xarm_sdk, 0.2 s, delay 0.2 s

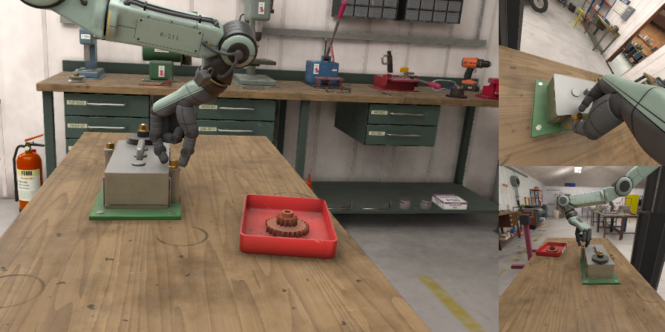R 315 -472 105, 0 0 -100, 30 95 0, 12, tips 19 34 149, 21 78 150, 8 52 89, -14 48 79. Base. Camera -639 -775 364, 95 15 -26, 17 -98 6
arm.set_servo_cartesian([314.7, -471.9, 104.5, 179.9, 0.0, 162.3])
arm.set_gripper_position(90)
arm.move_thumb(19.4, 33.9, 148.6)
arm.move_index(20.6, 78.5, 149.9)
arm.move_middle(7.8, 52.0, 89.1)
arm.move_ring(-13.5, 48.4, 79.5)
base.move(0.0, 0.0, 0.0)

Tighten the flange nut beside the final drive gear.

arm.set_servo_cartesian([313.9, -472.0, 104.3, 179.9, 0.1, 158.7])
arm.set_gripper_position(17)
arm.move_thumb(19.5, 41.4, 148.6)
arm.move_index(21.7, 70.5, 150.0)
arm.move_middle(7.8, 52.2, 89.1)
arm.move_ring(-13.5, 48.4, 79.6)
base.move(0.2, 0.0, 0.0)
